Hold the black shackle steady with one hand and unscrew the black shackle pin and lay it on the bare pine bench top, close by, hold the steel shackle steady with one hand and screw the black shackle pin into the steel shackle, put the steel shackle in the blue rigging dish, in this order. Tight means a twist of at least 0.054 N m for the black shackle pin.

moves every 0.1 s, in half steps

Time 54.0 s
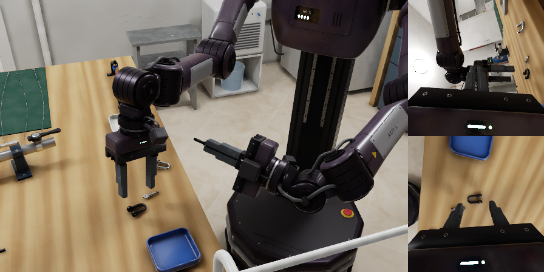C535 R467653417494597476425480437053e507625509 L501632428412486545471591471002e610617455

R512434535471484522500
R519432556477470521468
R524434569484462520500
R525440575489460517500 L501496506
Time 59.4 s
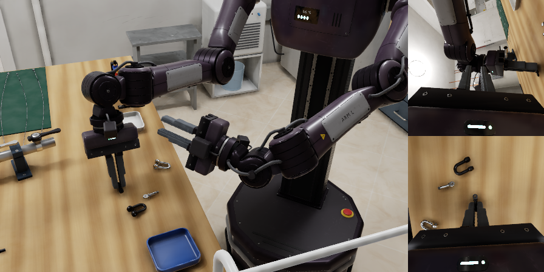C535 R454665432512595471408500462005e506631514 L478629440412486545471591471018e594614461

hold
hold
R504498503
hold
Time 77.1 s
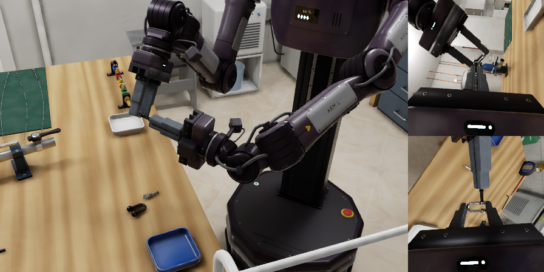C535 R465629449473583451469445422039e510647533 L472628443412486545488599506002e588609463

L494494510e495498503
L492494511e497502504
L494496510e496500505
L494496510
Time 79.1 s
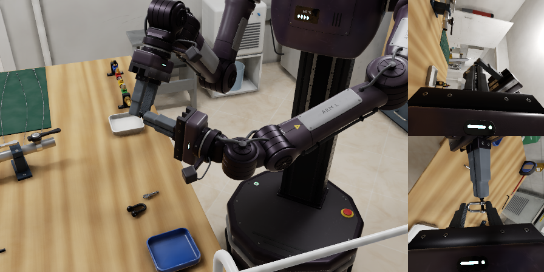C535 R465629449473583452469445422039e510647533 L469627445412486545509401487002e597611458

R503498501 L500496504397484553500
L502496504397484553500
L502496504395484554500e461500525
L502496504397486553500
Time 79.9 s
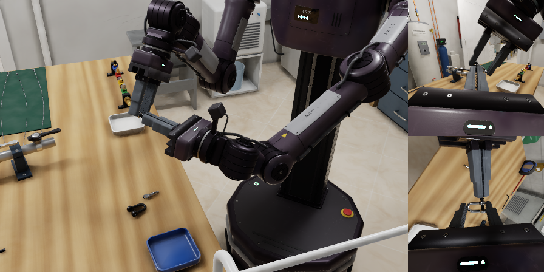C535 R465629449473583452469445423039e510647533 L469628445412487545541526588002e587611465

L504494503398484555500e493504508
L506494503398484555500e497504506
L508494502397484553500e495504507
L510496501397484553500e496504505
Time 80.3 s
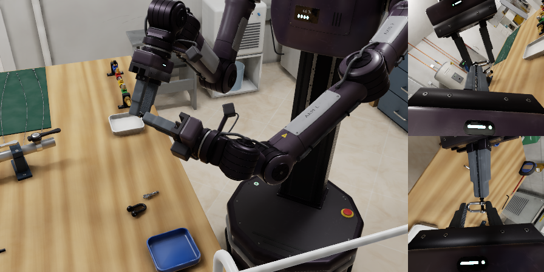C535 R465629449473583451469445422039e510647533 L469628445412486545507591541002e587611465

L510496501404484549500e492508511
L510496501440490532500e491508512
L510496501479498511500e495506507
hold
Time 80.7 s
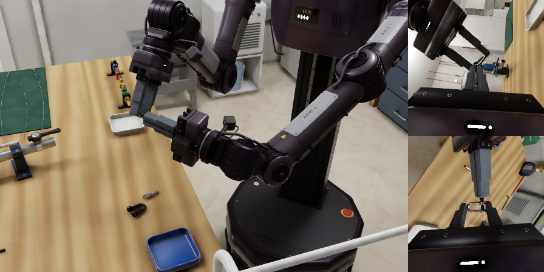C535 R465630449473583451470445422039e510647533 L469628444412486545487599506002e586612467

hold
L510496501500500500515
L508496502500500500514
hold
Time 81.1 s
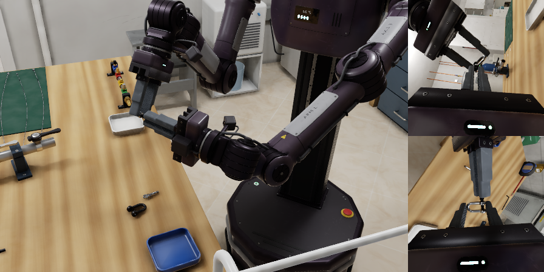C535 R465630449473583451469445422039e510647533 L470628444412486545487599505014e586612467

L508496502
L506496503509502495500
L503496505545508478500
L499494507584512457500
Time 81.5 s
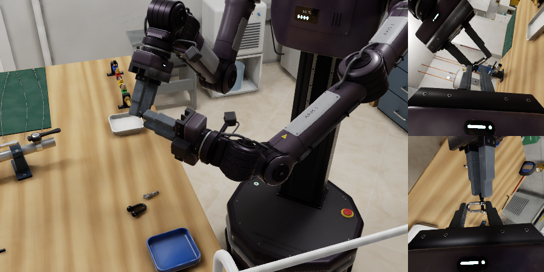C535 R465630449473583451469445422039e510647533 L469628445412486545500596529016e587612466

L501494506601516448500
L506496503603516447500
L506498503601516448500
L504496503600516446500
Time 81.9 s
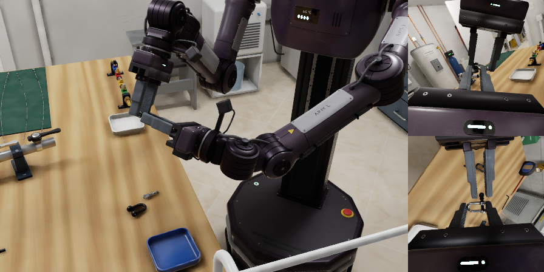C535 R465629449473583451469445422039e510647533 L469627445412486545533549580016e593610460

L504498503600516446500
L504496503601516448500
L504498503603516447500
L505498502603516447500
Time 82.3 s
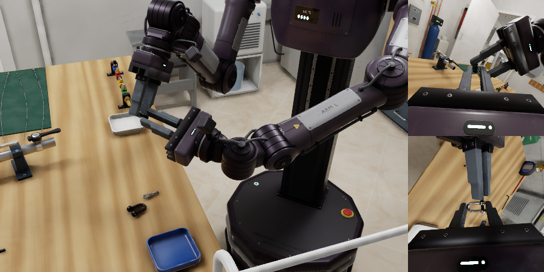C535 R465629449473583451469445422039e510647533 L469627445412486545546453576016e597611458

L505498502601516448500
L504498503600516446500
L502498504600516446500
L504498503601516448500
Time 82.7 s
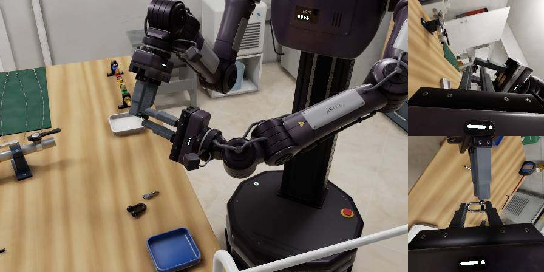C535 R465629449473583451469445422039e510647533 L469627445412486545521403510016e598613459

L504498503601516448500
L503498501600516446500
L503498501600516446500
L504498503603516447500
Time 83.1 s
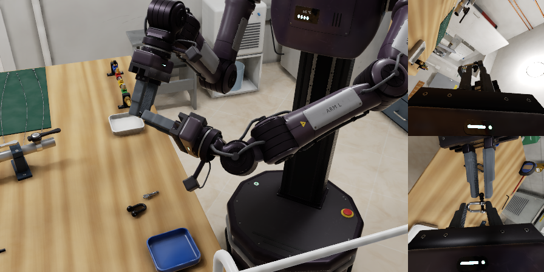C535 R465629449473583451469445422039e510647533 L469627445412486545480425437016e595614461

L505498504603516447500
L505496504601518448500
L504496503601518448500
L505496504601516448500e468472513
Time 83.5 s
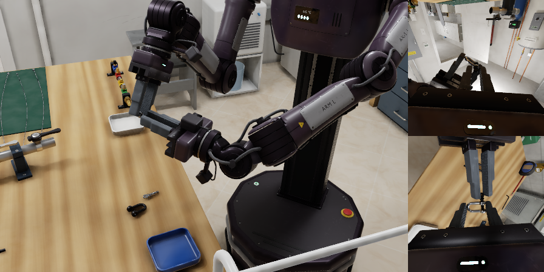C535 R465629449473583451469445422039e510647533 L469627445412486545454504411016e588611464

L505496504601516448500e485486506
L506498503603516447500e494494501
L506498503602516445500e496496500
L506498503601516448500e496496500
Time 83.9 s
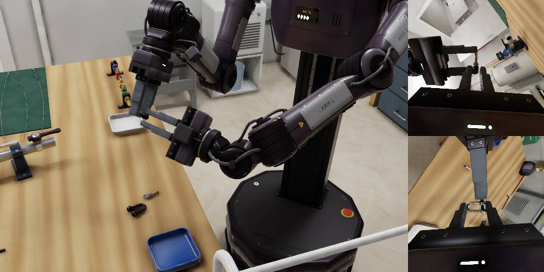C535 R465630449473583451469445422039e510647533 L469627445412486545461573444016e587609464

L505496504601516448500e496494502
L506496506596516451484e498496501
L507496505559510471500e498498501
L506498503519504490500e498498501
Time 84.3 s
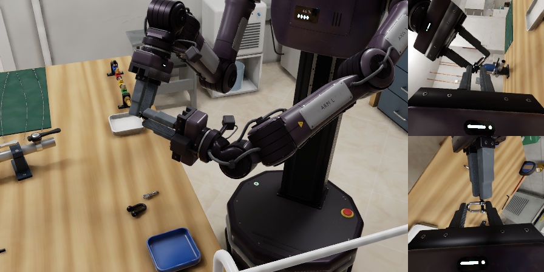C535 R465630449473583451469445422039e510647533 L469627445412486545488599506016e587609464

hold
hold
hold
L506496503494498506500
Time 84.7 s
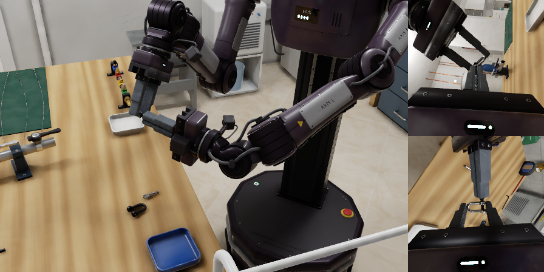C535 R465629449473583451469445422039e510647533 L469627445412487545488599506002e587609464

L506496503456492524500
L506496503416486543500
L506496503401484553500
L505496504400484554500
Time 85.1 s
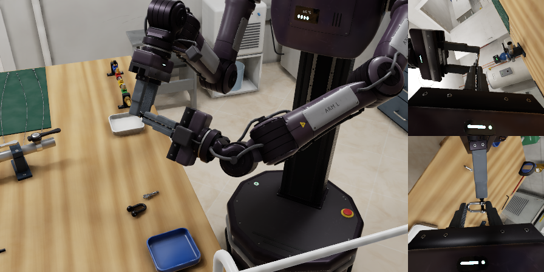C535 R465629449473583451469445422039e510647533 L469627445412486545461575447002e592613462

L505496504397484553500
L504496503397484553500
L504496503397484553500
L504496503397484553500
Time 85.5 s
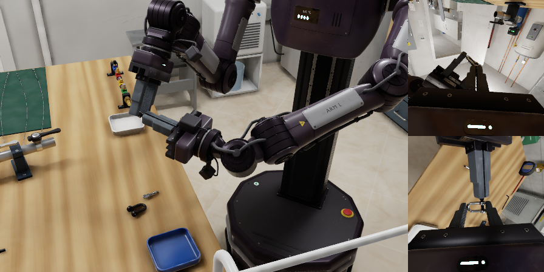C535 R465629449473583451469445422039e510647533 L469627445411487545456496411002e596614460

L505496504398484555500
L505496504398484555500
L504496503397484553500
L504496503397486553500
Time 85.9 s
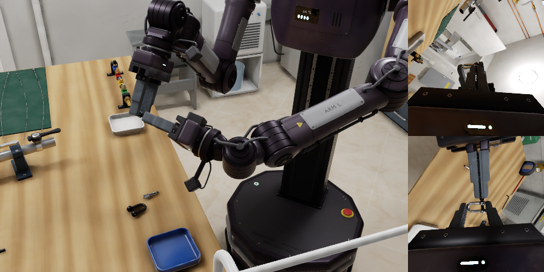C535 R465629449473583451469445422039e510647533 L469627445411486544479427435002e598612458

L504496503399486552500
L504496503400484554500
L505496504398484555500
L505496504397484553500e470494516
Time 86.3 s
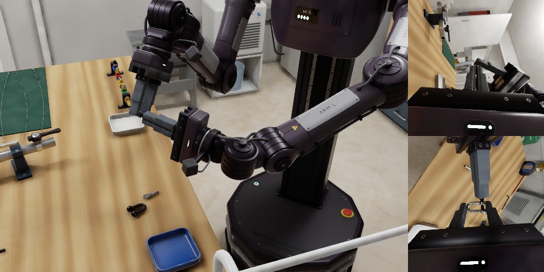C535 R465629449473583451469445422039e510647533 L469627445411486544524404517002e596611458

L504496503397486553500
L504496503397486553500
L505496504399484552500
L506496503397484553500
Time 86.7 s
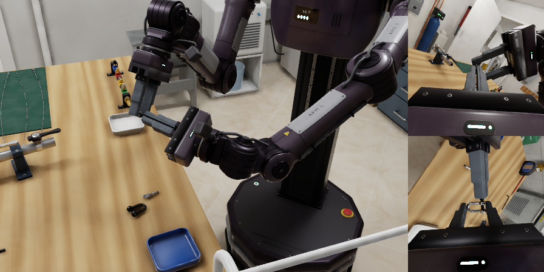C535 R465629449473583451469445422039e510647533 L469627445411487545546460579002e590610462

L506496503398484555500e474514528
L505496504398484555500e488510516
L505496504399484552500e497504506
L506496503399484552500e496504505
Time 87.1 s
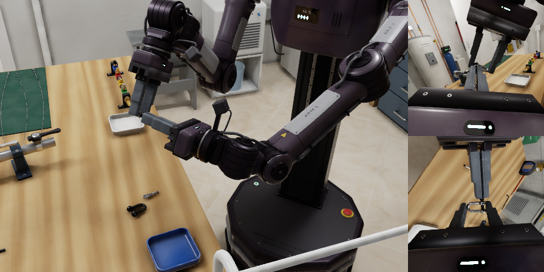C535 R465629449473583451469445422039e510647533 L469627445412486545534546582002e587611465

L506496503397484553500e497504506
L506496503397484553500e497504506
L506496503397484553500e495504507
L505496504404486549514
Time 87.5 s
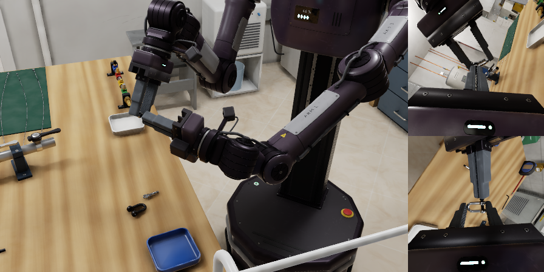C535 R465629449473583451469445423039e510647533 L469627445411486544497597524002e586611466

L505496504440492532500
L506496506479498511500e497504506
Le504498495
hold
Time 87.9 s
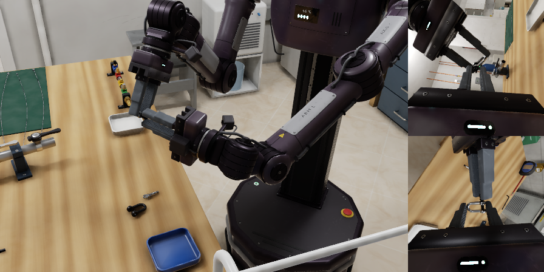C535 R465630449473583451469445422039e510647533 L469627445412486545487599506016e585612468

hold
hold
hold
L506496503544506476500
L506496503587514455500
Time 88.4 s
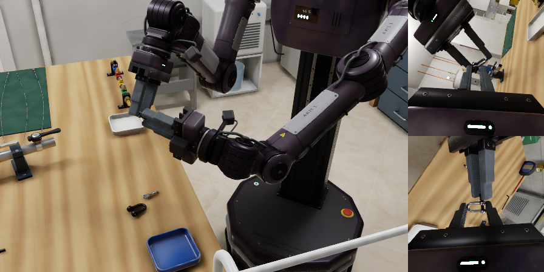C535 R465630449473583451469445422039e510647533 L469627445412486545500596529016e586612466

L507496501601516448500
L506496503603516447500
L505496504603516447500
L505496504601516448500
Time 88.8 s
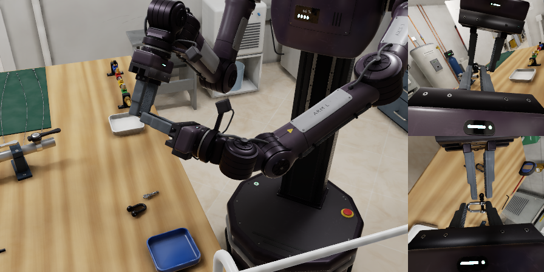C535 R465629449473583451469445422039e510647533 L469627445412486545537539584016e593610460

L505498502600516446500
L505498502600516446500
L504498503601516448500
L504498503603516447500
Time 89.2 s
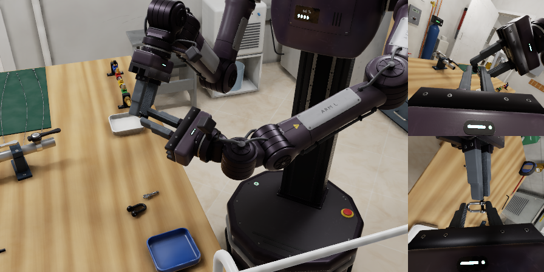C535 R465629449473583451469445422039e510647533 L469627445412486545546454576016e597611458

L504498503602516445500
L503496501600516446500
L503498501601516448500
L504500503601516448500
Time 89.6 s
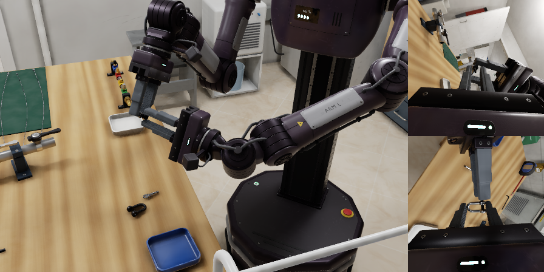C535 R465629449473583451469445422039e510647533 L469627445412486545521403510016e597613459

L504498503600516446500
L504498503600516446500
L504498503601516448500
L504498503603516447500
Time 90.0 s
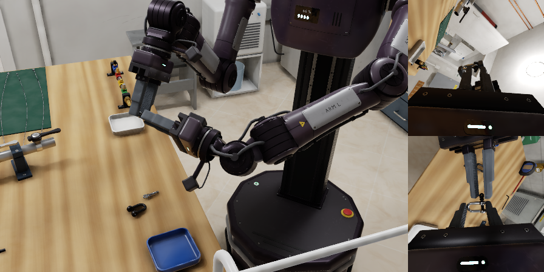C535 R465629449473583451469445422039e510647533 L469627445412486545480425437016e594614461

L504498503603516447500
L505496504601516448500
L505496504601518448500
L505496504601518448500e467472511
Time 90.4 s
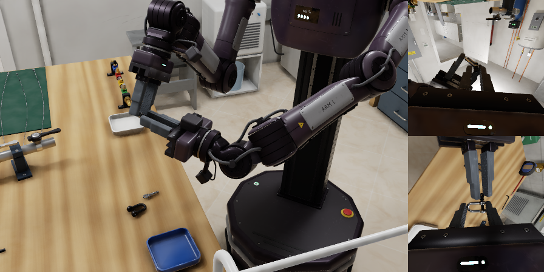C535 R465629449473583451469445422039e510647533 L469627445412486545454504411016e588611464

L505496504600516446500e485486506
L506498503602516445500e496494500
L506496503601516448500e498496501
L506496503601516448500e496496502
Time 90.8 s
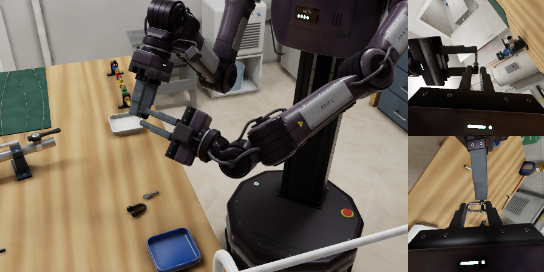C535 R465629449473583451469445422039e510647533 L469627445412486545463579452016e587609464

L507496505603516447500e495496503
L505496504596516451484e496496502
L505498504559510471500
hold
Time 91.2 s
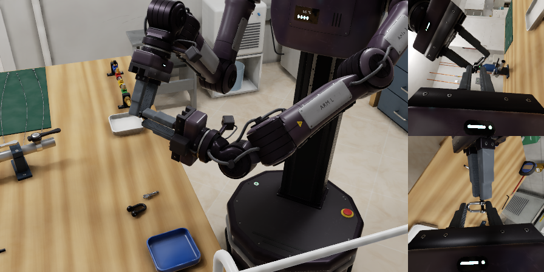C535 R465629449473583451469445422039e510647533 L469627445412486545487599506016e586609464

L506496503504500498500
hold
hold
L505496504491498505500
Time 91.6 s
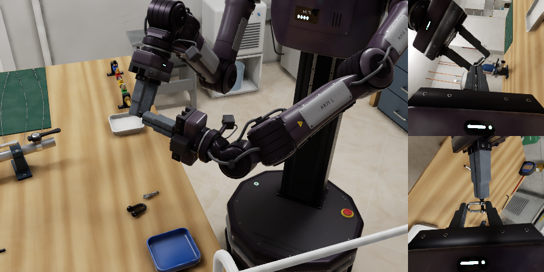C535 R465629449473583451469445422039e510647533 L469627445412487545488599505002e586609464

L505496504456492524500
L506496503417486544500
L506496503401484553500
L506496503399484552500
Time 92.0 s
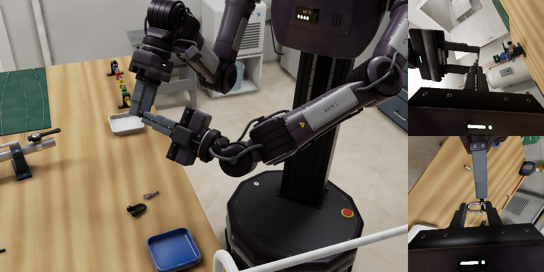C535 R465629449473583451469445422039e510647533 L469627445412486545461575447002e592613462

L505496504397484553500
L505496504397484553500
L504496503397484553500
L504496503397486553500
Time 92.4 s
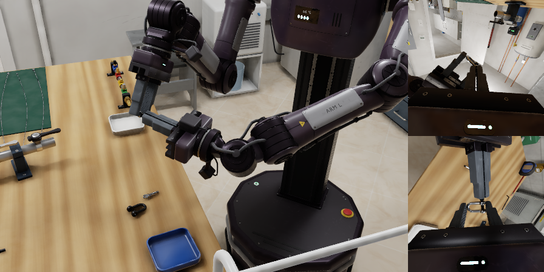C535 R465629449473583451469445422039e510647533 L469627445412486545455496411002e596614460

L504496503397484553500
L504496503399484552500
L504496503397484553500
L504496503398484555500
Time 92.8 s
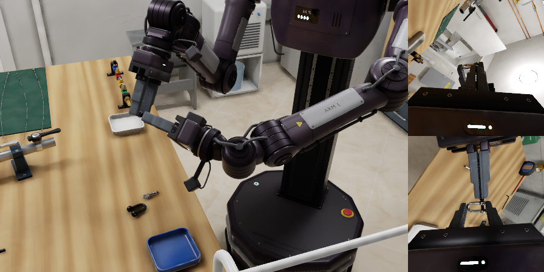C535 R465629449473583451469445422039e510647533 L469627445411487545478427435002e598612458

L505496504400486554500
L505496504397486553500
L504496503397484553500e474490511
L504496503398484555500
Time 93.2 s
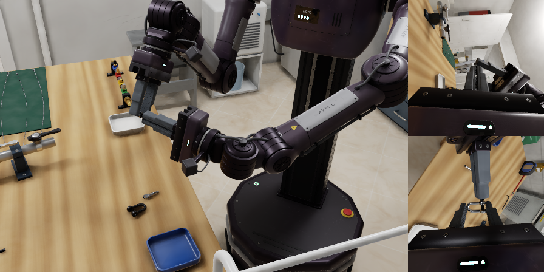C535 R465629449473583452469445422039e510647533 L469627445411486545523404517002e595610459

L504496503397484553500
L505496504397484553500
L506496503397486553500
L505496504399486552500
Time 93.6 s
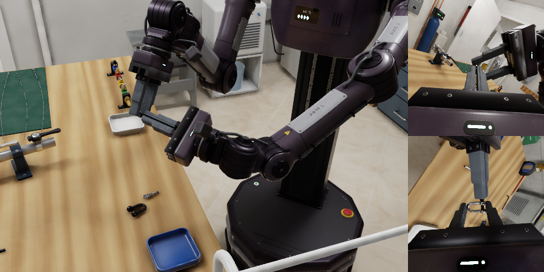C535 R465629449473583451469445423039e510647533 L469627445412487545546461579002e590610462

L505496504398484555500e472514529
L505496504398484555500e486510517
L506496503397484553500e493504508
L506496503399484552500e497504506
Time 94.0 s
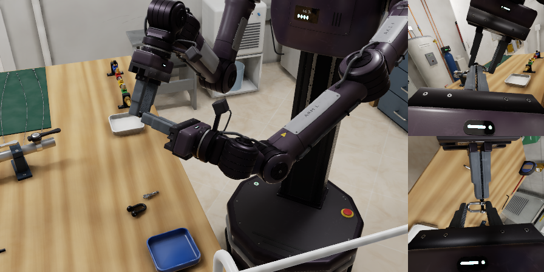C535 R465629449473583451469445422039e510647533 L469627445412486545538537585002e587611465

L506496503397484553500e497504506
L505496504397484553500e496504505
L505496504397484553500e492506511
L506496503405486551515e486510517
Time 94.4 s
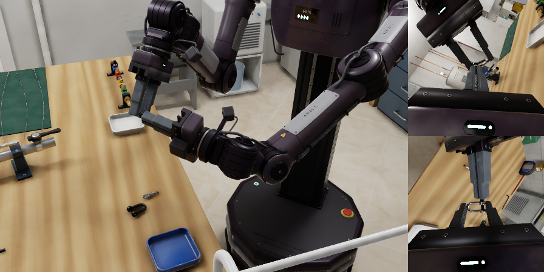C535 R465629449473583451469445423039e510647533 L468627445412486545497597523002e586611466

L507496505440492532514
hold
hold
L506496503500500500500
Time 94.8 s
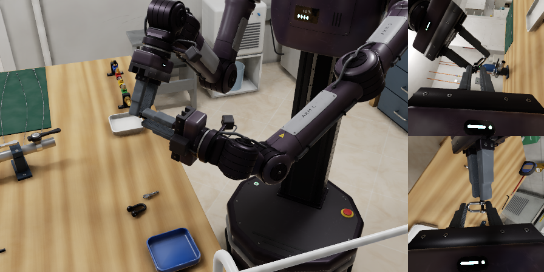C535 R465630449473583451469445422039e510647533 L469627445412486545487599506016e585612467

hold
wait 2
L505496504544508476500
L505496504587514455500
L506494503601516448500
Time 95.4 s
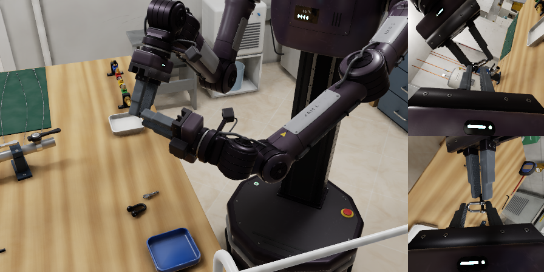C535 R465629449473583451469445422039e510647533 L468627445412486545505592538016e588611464

L506496503603516447500
L505496502600516446500
L504496503600516446500
L504496503601516448500
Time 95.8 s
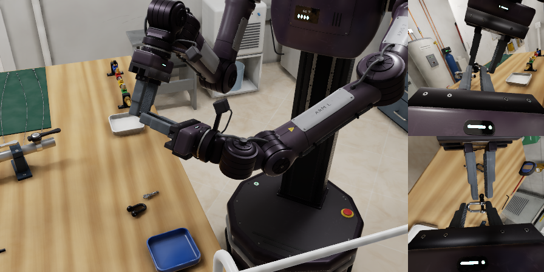C535 R465629449473583451469445422039e510647533 L469627445412486545537540584016e594610459

L504498503603516447500
L505498502603516447500
L505498502601516448500
L504498503600516446500
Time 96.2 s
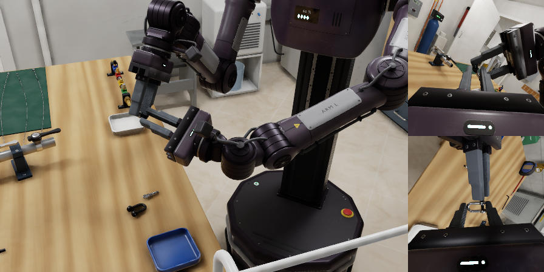C535 R465629449473583451469445422039e510647533 L469627445412486545545444570016e597612459

L504498503600516446500
L504500503601516448500
L504498503603516447500
L504496503602516445500
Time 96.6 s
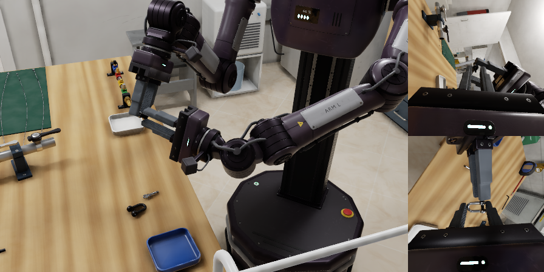C535 R465630449473583451469445422039e510647533 L469627445412486545516401500016e597614460

L504498503600516446500
L504498503601516448500
L504498503601516448500
L504498503601516448500
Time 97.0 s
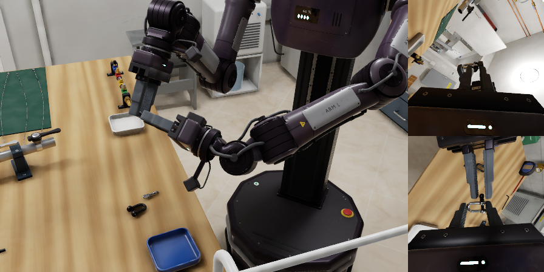C535 R465629449473583451469445422039e510647533 L469627445412486544476433430016e593614462

L502496504601518448500
L505496504601518448500
L505496504601516448500e476480511
L505498504602516445500e492492502
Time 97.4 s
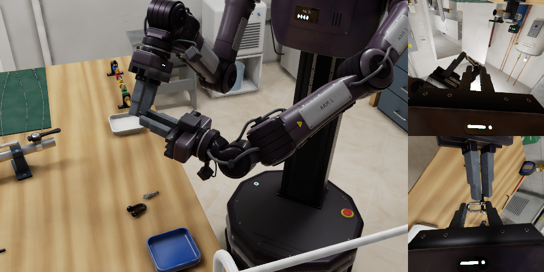C535 R465630449473583451469445422039e510647533 L468627445412486545454504411016e587610465

L506496503603518447500e496494500
L506496503601516448500e496496502
L505498504601516448500e495496503
L506498506603516447500e495496503
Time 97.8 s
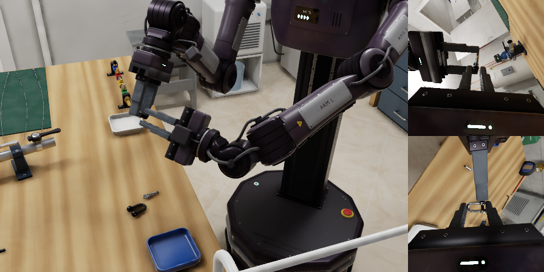C535 R465629449473583451469445422039e510647533 L468627445412486545466585460016e586609465

L507496505596516451484e496496502
L506496503559510471500e496496502
L506496503519502490500
L505496504504500498500
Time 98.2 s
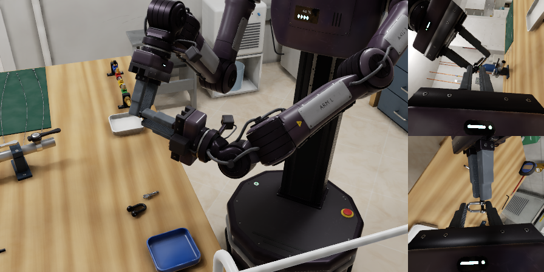C535 R465629449473583451469445422039e510647533 L468627445412486545488599506006e587610464

hold
hold
L505496504491498505500
L506496503456492524500
